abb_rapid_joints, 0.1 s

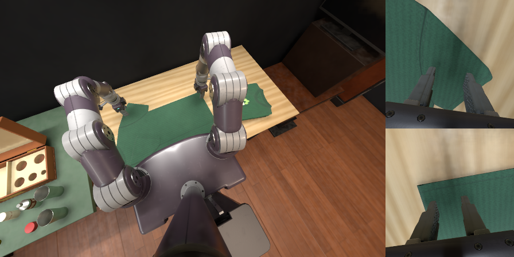R joints 16 46 30 79 0 25 -106, 469 -305 73, 0 0 -100, -100 0 0, 39. L joints 2 62 14 66 0 38 -92, 559 209 76, 0 0 -100, 100 0 0, 48. Torso joints 788. Base. Camera -6 -24 837, 32 -15 -94, -42 -91 0
T_ROB_R: MoveAbsJ [16.0,45.6,30.2,79.2,0.2,24.8,-106.0], vmax, fine, tool0;
T_ROB_R: g_MoveTo 39.0;
T_ROB_L: MoveAbsJ [2.3,61.6,14.2,66.0,-0.1,37.9,-92.5], vmax, fine, tool0;
T_ROB_L: g_MoveTo 48.3;
Set_torso [788.2];
Set_base [0.0,0.0,0.0];

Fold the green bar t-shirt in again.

T_ROB_R: MoveAbsJ [15.3,50.5,28.4,74.1,0.3,26.5,-105.4], vmax, fine, tool0;
T_ROB_L: MoveAbsJ [1.4,70.3,9.9,56.0,0.0,43.1,-91.6], vmax, fine, tool0;
